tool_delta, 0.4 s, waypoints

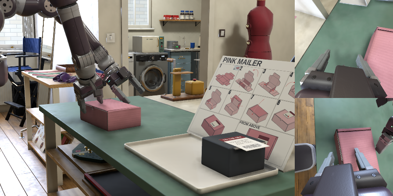R -210 281 1400, 2 82 57, 76 -38 53, 66. L -54 269 1514, 65 74 -17, -60 35 -72, 86. Base. Camera 357, 0 18 98, 100 0 0

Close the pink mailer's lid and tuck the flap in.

R497498505500500500499 L500500500 B500500500
